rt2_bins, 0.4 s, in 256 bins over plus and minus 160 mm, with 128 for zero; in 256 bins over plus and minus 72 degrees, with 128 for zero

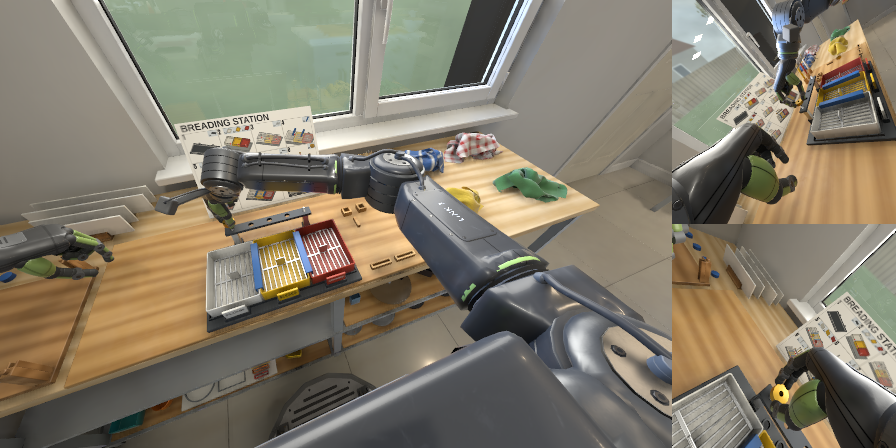R 557 101 945, 1 0 -100, 91 42 1, 21, tips 16 28 124, 24 63 125, 6 65 125, -10 43 56, -22 42 51. L 483 337 980, 15 -20 -97, -56 79 -25, 9, tips 15 -30 125, 16 -64 125, 6 -43 74, -10 -40 66, -21 -39 60. Base. Camera 97 -24 1369, 62 -23 -75, -35 -94 0

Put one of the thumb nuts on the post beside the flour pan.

0 127 128 121 128 128 128 239 128 128 128 128 128 128 128 128 128 128 128 128 128 128 128 128 128 128 128 128 128 232 128 128 128 128 128 128 128 128 128 128 128 128 128 128 128 128 128 128
